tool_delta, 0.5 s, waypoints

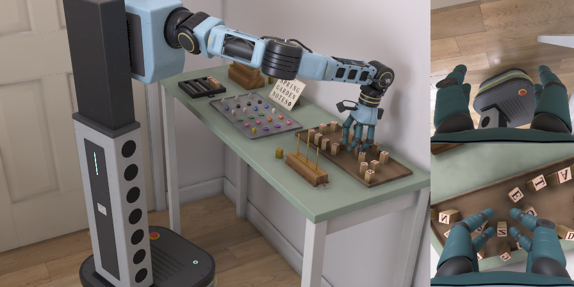R 401 762 1414, -21 98 -3, -17 0 99, 24, tips 19 -20 131, 19 20 131, -19 20 131, -19 -20 131. L -451 1161 1969, 0 100 0, 96 0 30, 112, tips 19 66 131, 19 -66 131, -19 -66 131, -19 66 131. Base. Camera 1626, -1 47 88, 100 1 0

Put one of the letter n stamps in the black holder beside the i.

R500501501500500500490t500505500i500495500m500495500r500505500 L500500500500500500500 B500500500
